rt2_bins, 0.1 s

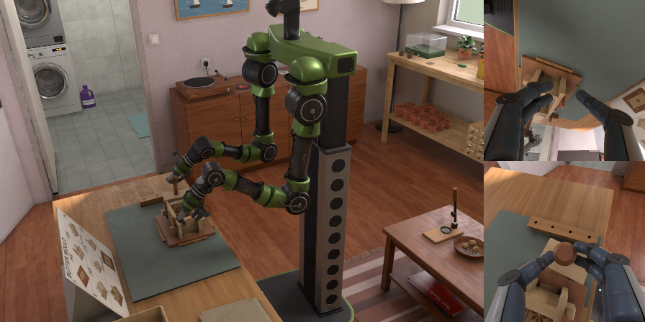R 507 -209 993, 28 -57 -78, -89 -46 2, 25, tips 0 -22 144, 12 21 146, -12 20 146. L 519 136 1002, 13 -37 -92, 93 38 -3, 33, tips 0 26 146, 12 -25 146, -12 -25 147. Base. Camera 746 1570 1996, -26 -84 -47, -94 32 -5

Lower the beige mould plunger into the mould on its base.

0 128 135 140 130 129 142 233 128 128 128 128 128 128 128 128 128 128 128 128 128 128 128 188 128 128 128 128 128 128 128 128 128 128 128 128
